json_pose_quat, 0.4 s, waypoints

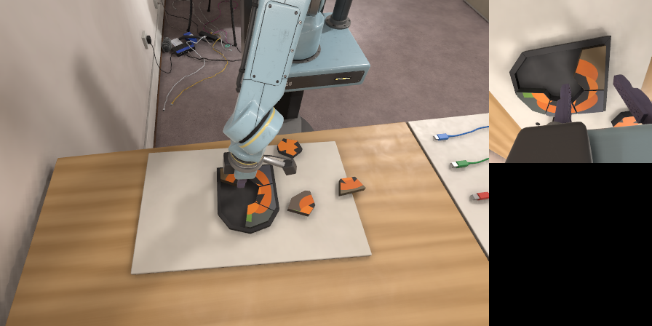R 528 -236 52, 0 -12 -99, -100 1 -1, 59. Base. Camera 810 -260 575, -53 6 -84, 13 99 -1
{"arm": {"position": [0.528, -0.236, 0.052], "rotation": [0.042, 0.702, -0.710, 0.046], "gripper": 0.059}, "base": [0.000, 0.000, 0.000]}

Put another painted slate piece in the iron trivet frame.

{"arm": {"position": [0.570, -0.154, 0.066], "rotation": [0.026, 0.837, -0.546, 0.018], "gripper": 0.060}}
